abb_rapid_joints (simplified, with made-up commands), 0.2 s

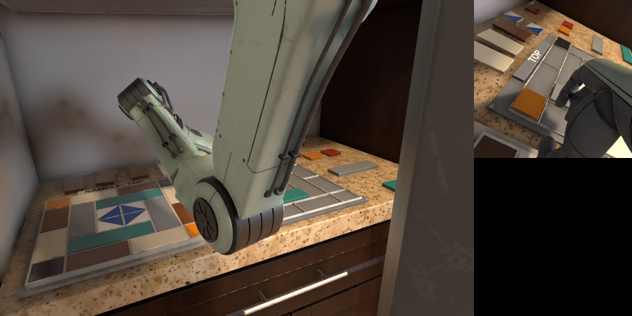R joints -13 15 101 -42 -106 91, 605 -19 37, 23 -2 -97, 3 -100 2, 31, tips 21 21 130, 22 91 132, 8 52 89, -14 49 80. Torso joints 732. Base. Camera -129 171 341, 88 -36 -32, -39 -92 -3
MoveAbsJ [-13.4,14.6,100.6,-42.2,-106.3,90.5], v10, fine, tool0;
g_MoveTo 31.2;
Set_thumb [21.2,21.3,130.5];
Set_index [22.0,90.7,131.5];
Set_middle [8.0,52.5,89.3];
Set_ring [-13.6,48.6,79.6];
Set_torso [732.1];
Set_base [0.0,0.0,0.0];

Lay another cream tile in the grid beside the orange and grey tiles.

MoveAbsJ [-13.3,21.4,90.7,-41.1,-104.0,92.7], v300, fine, tool0;
g_MoveTo 31.7;
Set_thumb [21.7,21.5,130.5];
Set_index [21.9,91.2,131.4];
Set_ring [-13.5,48.6,79.0];
